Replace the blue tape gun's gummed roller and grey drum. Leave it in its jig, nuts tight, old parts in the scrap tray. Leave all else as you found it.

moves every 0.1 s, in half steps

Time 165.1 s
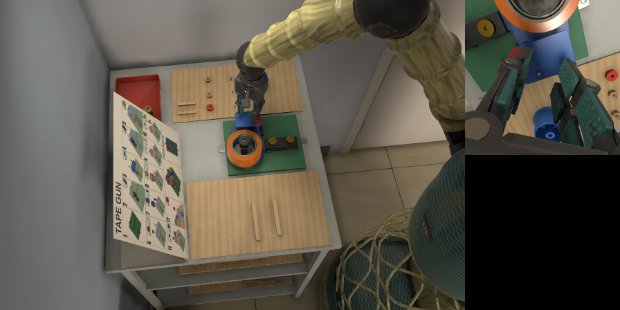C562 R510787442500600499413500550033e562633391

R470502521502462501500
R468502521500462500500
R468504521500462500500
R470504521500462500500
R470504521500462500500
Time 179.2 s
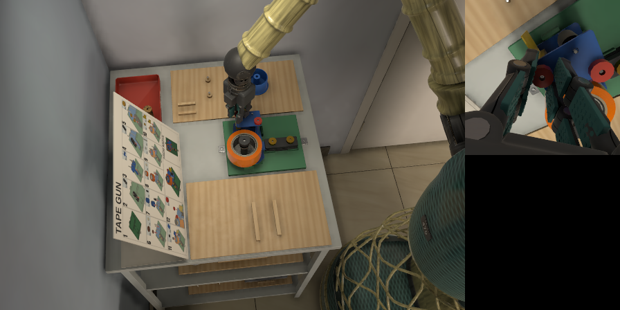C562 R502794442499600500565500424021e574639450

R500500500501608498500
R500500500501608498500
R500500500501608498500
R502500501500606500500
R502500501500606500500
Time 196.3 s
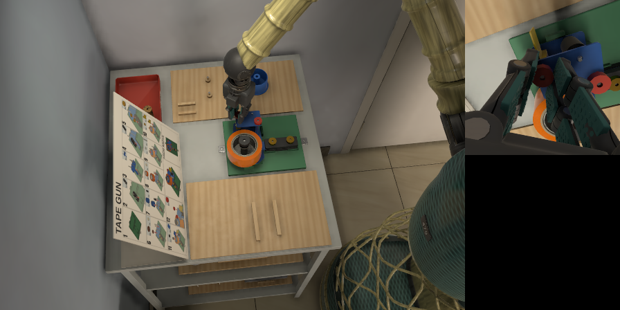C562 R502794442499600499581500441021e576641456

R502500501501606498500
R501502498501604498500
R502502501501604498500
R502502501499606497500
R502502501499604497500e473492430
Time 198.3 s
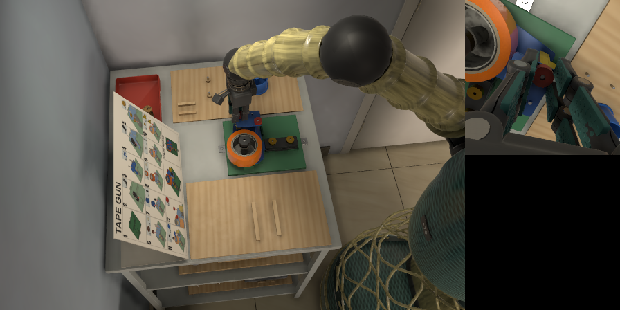C562 R502794442499600499483500599021e548648374

R503504499501544498500
hold
R502504501500512500500
hold
hold
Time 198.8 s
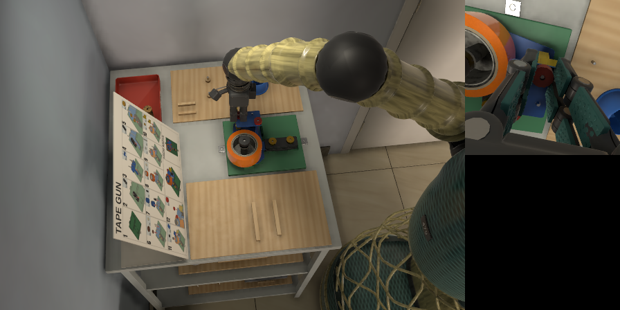C562 R502794442500600500500500600021e547650371

R503504499500536500500
R503504499500562500500e491518476
R504504501501556498500e495506496
R504504501500538500500
R503504499500522500500
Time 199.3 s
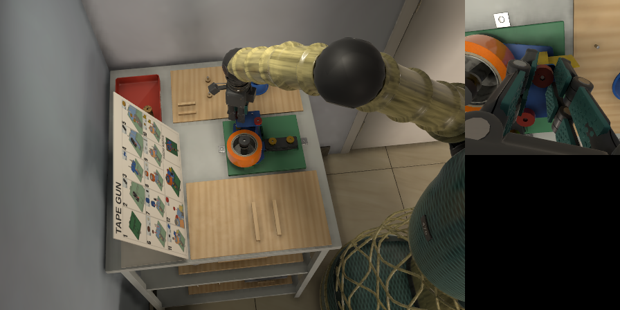C562 R502794442500600500533500594021e546651369

R503504499
R504504501
R502504501
R502504501500504500512
hold
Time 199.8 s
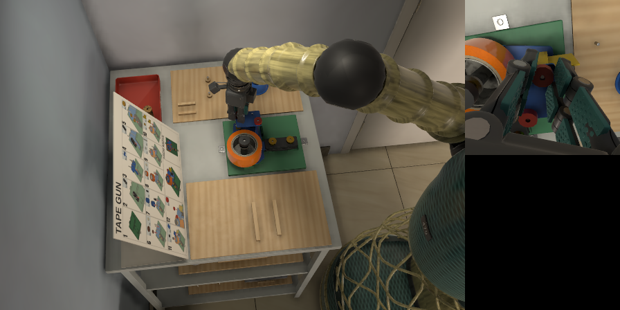C562 R502794442499600500536500593023e546652368

hold
hold
R501498498500494500500
R501500498500460500500
R502500501500422500500
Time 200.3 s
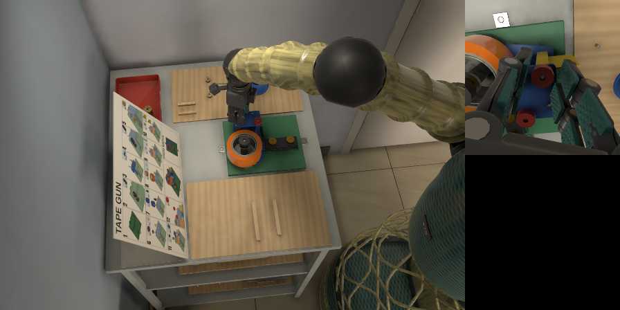C562 R502794442500600500525500597033e546650370

R502498501500404500500
R500500500500402500500
R498498499500404500500
R499498497500404500500
R500498500502404501500
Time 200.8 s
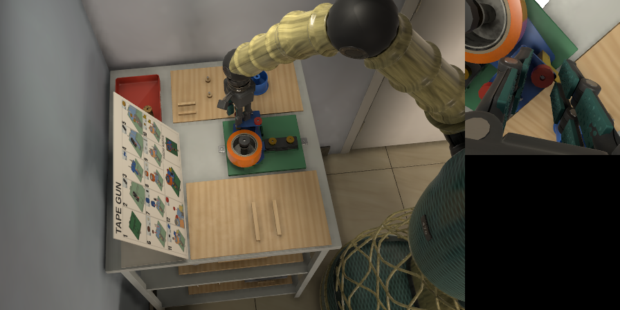C562 R502794442500600500439500579034e552641389

R502500501502406501500
R501500498500434500500
R499498497500464500500
R500498500500486500500
hold
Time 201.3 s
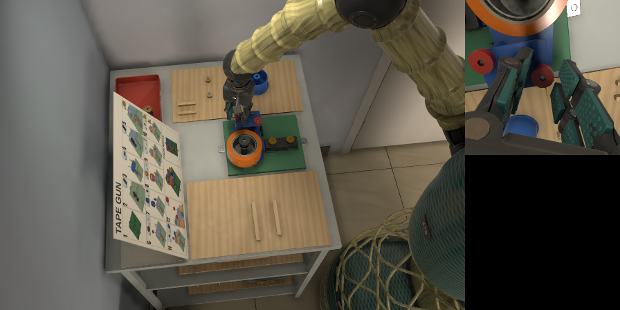C562 R502794442500600500407500537033e556637400

hold
R500500500500500500478
hold
hold
hold
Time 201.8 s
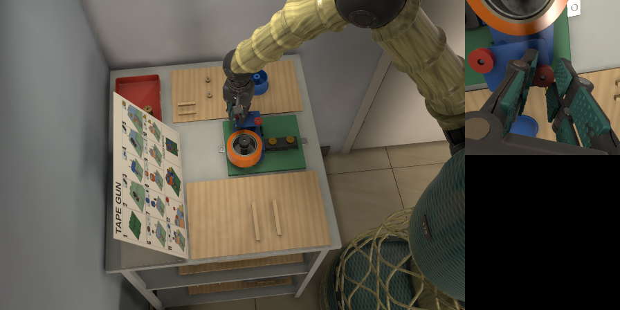C562 R502794443500600500407500537022e556637400

R501500498500506500500
R501500498500530500500
R501500498500552500500
R501500498500550500500
R502500501500534500500
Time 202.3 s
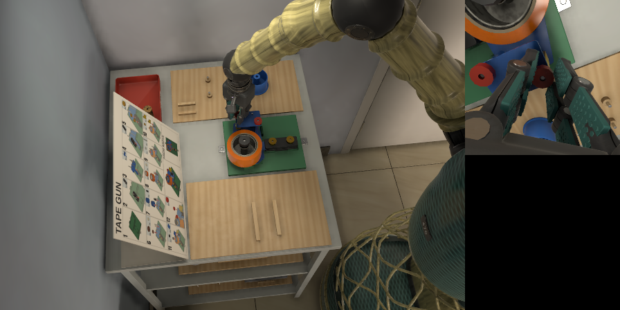C562 R502794442500600500418500558021e554639394

R502500501500518500500
hold
R502500501500506500500
hold
R503500499500506500512
hold
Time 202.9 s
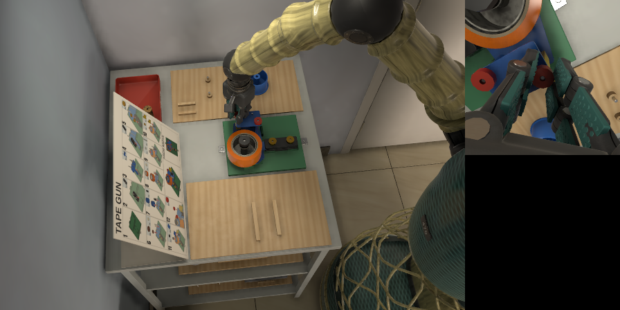C562 R502794442500600500424500565022e554639393

R502500501500504500500
hold
R500498500
R501488498
R501474496
